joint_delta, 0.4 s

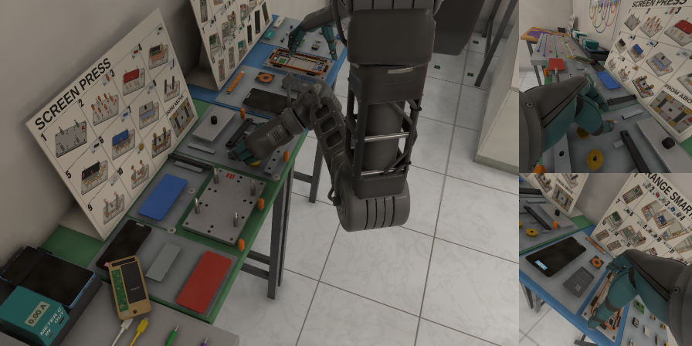R joints -67 -6 23 136 40 -39 -33, 158 -339 91, 0 0 -100, 100 0 0, 96, tips 15 -12 123, 21 106 124, 4 106 125, -13 107 122. L joints -8 13 -71 95 -59 -93 161, 284 20 41, 67 -22 -71, -34 -94 -3, 11, tips 15 -28 124, 15 -66 125, 7 -43 75, -10 -40 66. Torso joints 565. Base. Camera 83 781 801, 13 -67 -73, -98 -21 2

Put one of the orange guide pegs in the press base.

Rt500500500i500500500r500500500 L501484504455498513527500t500500500i500500500m500500500r500500500 B500500500
